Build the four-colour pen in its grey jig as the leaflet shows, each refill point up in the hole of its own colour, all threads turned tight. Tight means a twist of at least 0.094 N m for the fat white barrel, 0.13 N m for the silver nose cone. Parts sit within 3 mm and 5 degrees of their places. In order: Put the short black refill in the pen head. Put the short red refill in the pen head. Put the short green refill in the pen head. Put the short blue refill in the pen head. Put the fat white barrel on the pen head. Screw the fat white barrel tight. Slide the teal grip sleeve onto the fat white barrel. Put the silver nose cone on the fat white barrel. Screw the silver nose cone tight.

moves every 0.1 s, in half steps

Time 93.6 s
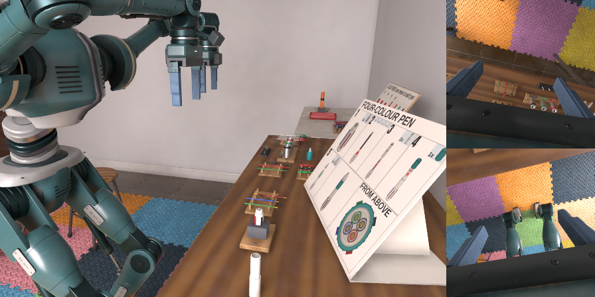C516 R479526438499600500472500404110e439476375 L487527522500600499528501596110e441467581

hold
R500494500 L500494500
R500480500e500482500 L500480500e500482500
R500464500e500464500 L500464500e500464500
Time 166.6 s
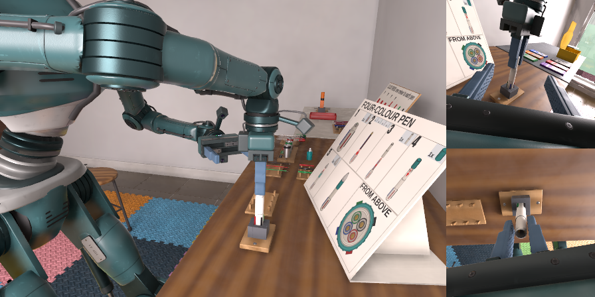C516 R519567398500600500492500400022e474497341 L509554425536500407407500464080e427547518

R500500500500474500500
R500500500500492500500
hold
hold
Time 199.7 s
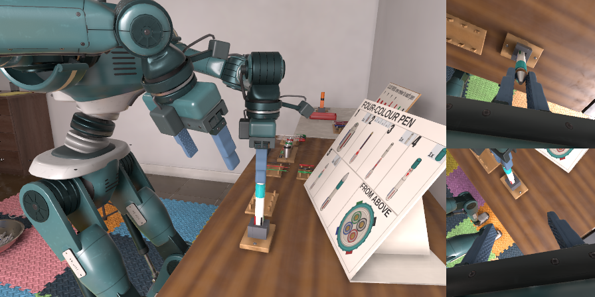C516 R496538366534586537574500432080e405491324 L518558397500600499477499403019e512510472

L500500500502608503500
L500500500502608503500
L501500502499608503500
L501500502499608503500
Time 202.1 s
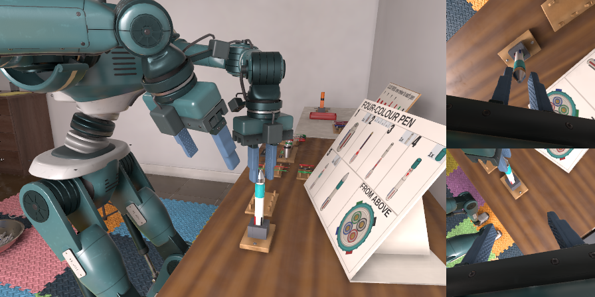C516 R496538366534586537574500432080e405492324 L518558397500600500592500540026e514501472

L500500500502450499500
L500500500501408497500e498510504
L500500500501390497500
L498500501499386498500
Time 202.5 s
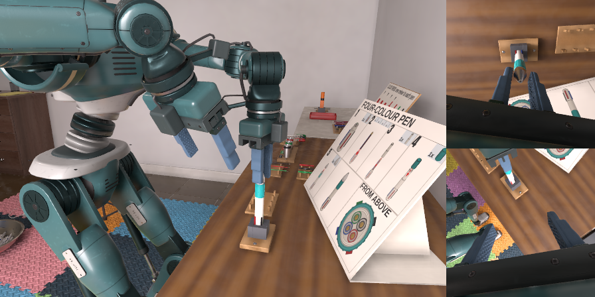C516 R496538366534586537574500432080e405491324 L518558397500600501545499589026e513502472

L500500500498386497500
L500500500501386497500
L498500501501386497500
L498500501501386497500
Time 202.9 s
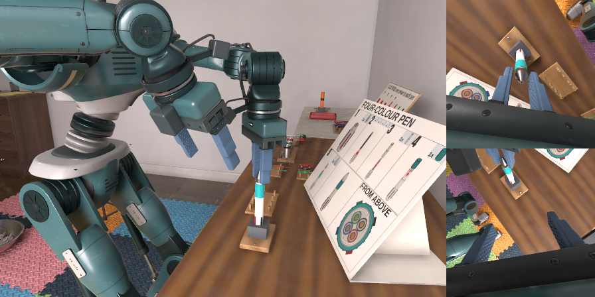C516 R496538366534586537574500432080e405491324 L518558397500600501471499596026e513503472

L500500500501386497500
L500500500501386497500
L500500500499386496500e498514501
L500500500499386496500
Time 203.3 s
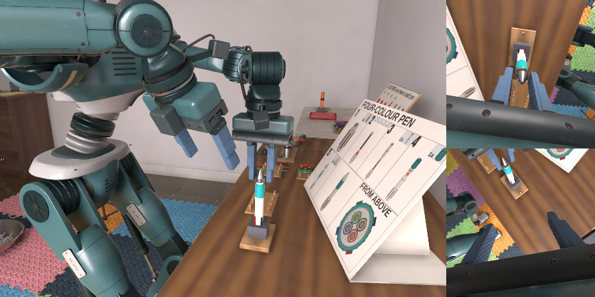C516 R496538366534586537574500432080e405492324 L518558397500600501404500529026e513505472

L500500500499384498500
L500500500499386498500
L500502500501386497500
L499502498502386496500
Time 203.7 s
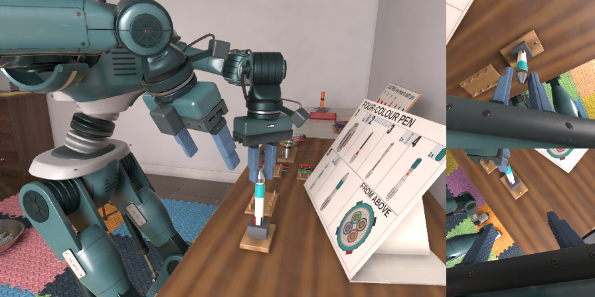C516 R496538366534586537574500432080e405492324 L518558397499600500411499454026e513507472

L499500498501386497500
L498500501499384496500e497518502
L499500503501386497500
L500500500501386497500
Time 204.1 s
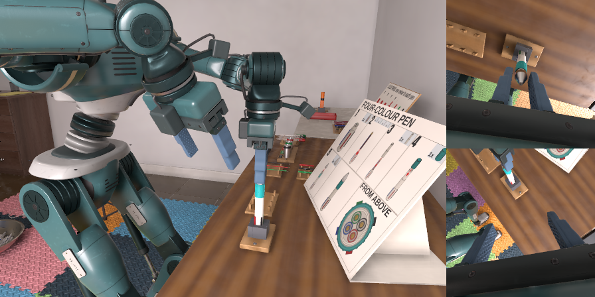C516 R496538366534586537574500432080e405492324 L518558397499600500490500401026e512510472

L499500498501386497500
L499500498501392497500
L500500500501418497500
L500502500501446497489
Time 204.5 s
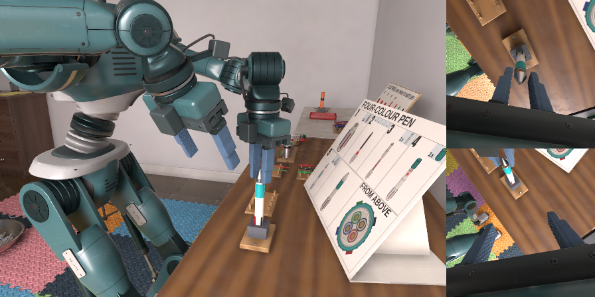C516 R496538366534586537574500432080e405492324 L518558397500600500557500418026e511512472

L500502500500474500500
L500500500
hold
hold
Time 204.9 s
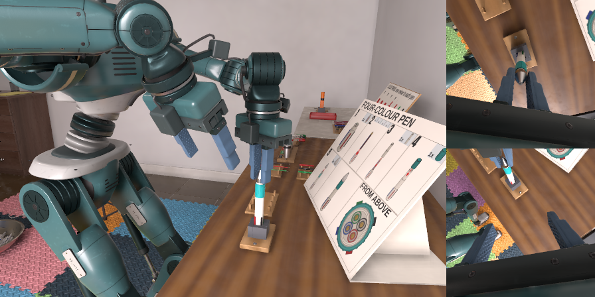C516 R496538366534586537574500432080e405492324 L518558397499600500562500422019e511513472

hold
L500500500500548500500
L501500502500596500500
L500500500499614503500
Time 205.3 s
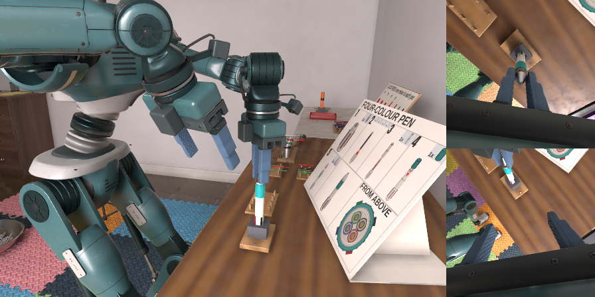C516 R496538366534586537574500432080e405492324 L518558397500600500520499402019e512511472

L500500500499614503500
L500498500499614503500
L500498500499614503500e503492501
L500498500499614503500
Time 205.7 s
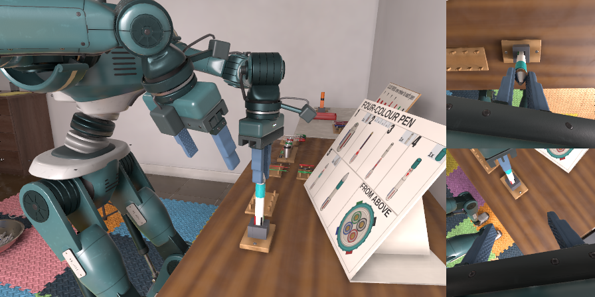C516 R496538366534586537574500432080e405492324 L518558397500600499438499422019e513509473

L500500500499614503500
L500500500499614503500
L500498500499614503500
L500498500499616503500
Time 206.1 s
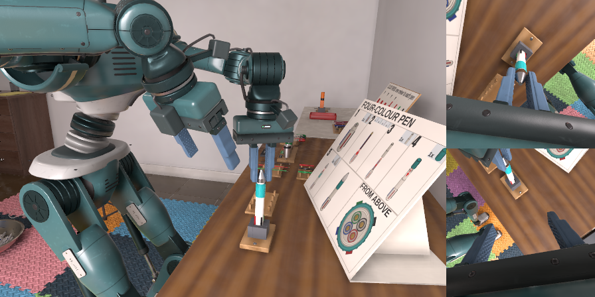C516 R496538366534586537574500432080e405492324 L518558397499600499400499498019e513506473

L500498500499616503500
L500500500499614503500
L500500500499614503500
L500500500499614503500
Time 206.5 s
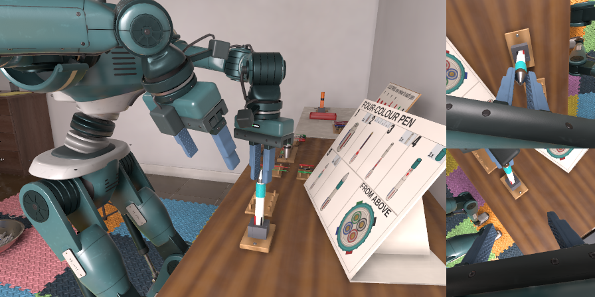C516 R496538366534586537574500432080e405492324 L518558396499600499435500576019e514504473

L501500502499614503500
L499498503501614502500e500498500
L498498501501614502500
L500500500501614502500
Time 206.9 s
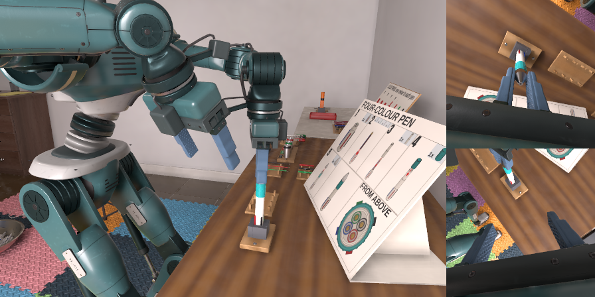C516 R496538366534586537574500432080e405492324 L518558397499600499516501599019e514503473

L500500500501616502500
L501500502501614502500
L501500502501608502500
L501500502501582502500
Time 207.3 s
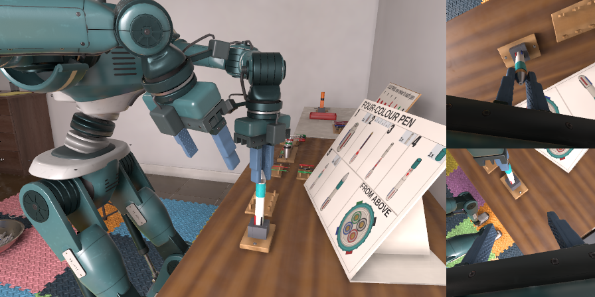C516 R496538366534586537574500432080e405492324 L518558397499600500584501555019e514502473

L500500500500554500510
L500500500500526500507
hold
hold
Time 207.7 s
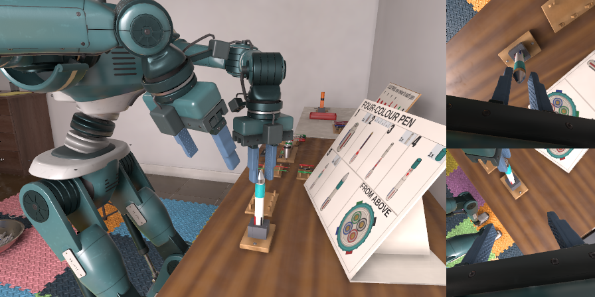C516 R496538366534586537574500432080e405492324 L518558397499600500592501540026e514501473

L500500500500492500500
L500500500500452500500
L500500500501408497500
L500500500501388497500
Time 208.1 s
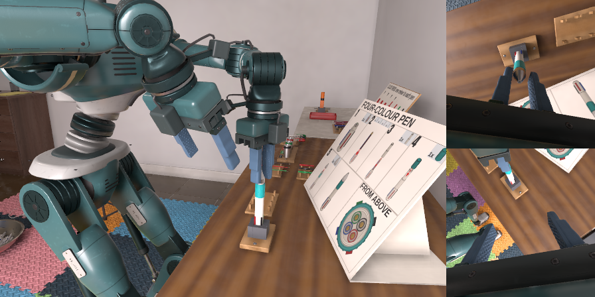C516 R496538366534586537574500432080e405492324 L518558397499600500564500577026e514502472

L499500498499386498500e499512503
L500500500499386498500
L500500500502386499500
L500500500502386499500
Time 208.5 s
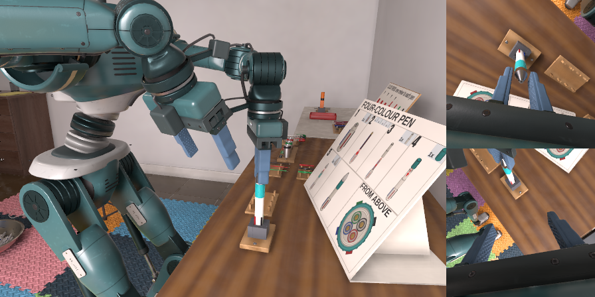C516 R496538366534586537574500432080e405492324 L518558397499600500482500598026e514503473

L499500498501386497500
L500500500501384497500
L500500500499386498500
L500500500501386497500e497514499
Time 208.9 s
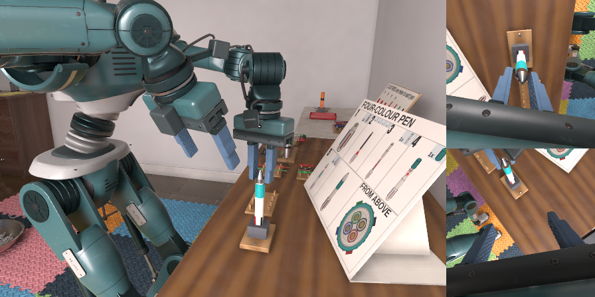C516 R496538366534586537574500432080e405492324 L518558397499600499413500549026e514505473

L500500500501386497500
L500502500501386497500
L498502501501384497500
L500500500501386497500
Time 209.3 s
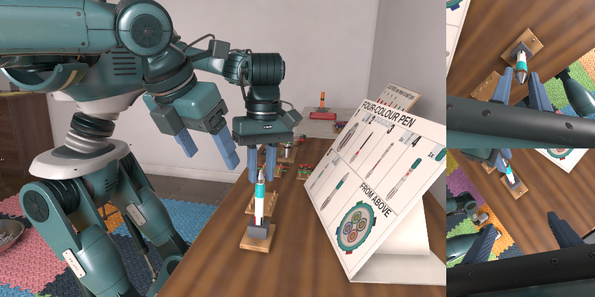C516 R496538366534586537574500432080e405492324 L518558397500600499407500464026e513507473

L500500500501386497500
L500500500499386498500
L499500498499386498500
L498500501502386499500e494516495
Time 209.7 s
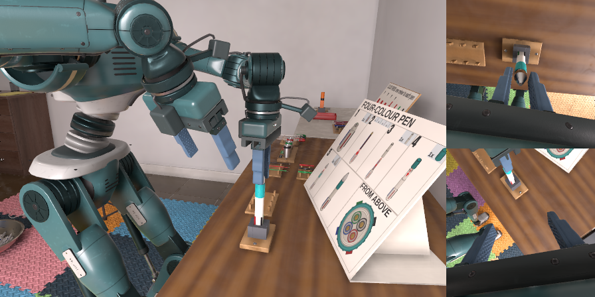C516 R496538366534586537574500432080e405492324 L518558397500600499468499405026e513509473

L498500501502386499500
L500500500501386497500
L500500500501392497500
L500500500502416499500
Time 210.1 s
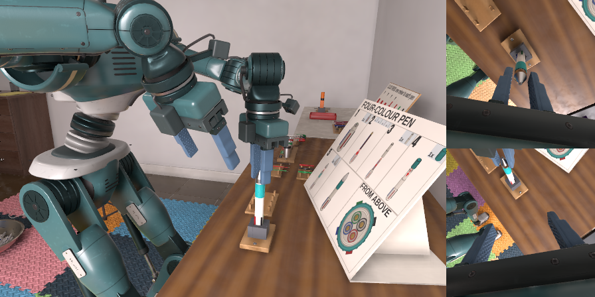C516 R496538366534586537574500432080e405492324 L518558397500600500548500412026e511512472

L500500500502448499489
L500502500500474500500
L500502500500492500500
hold
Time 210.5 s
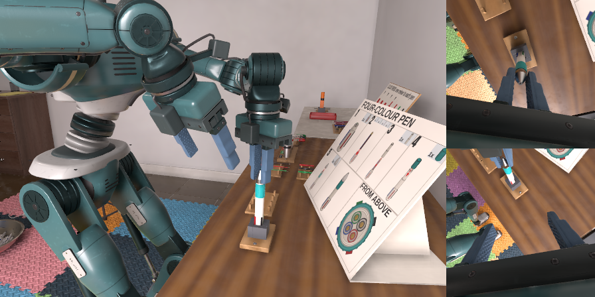C516 R496538366534586537574500432080e405492324 L518558397500600500563500422018e511513472

hold
hold
L500500500500550500500
L500500500499598503500
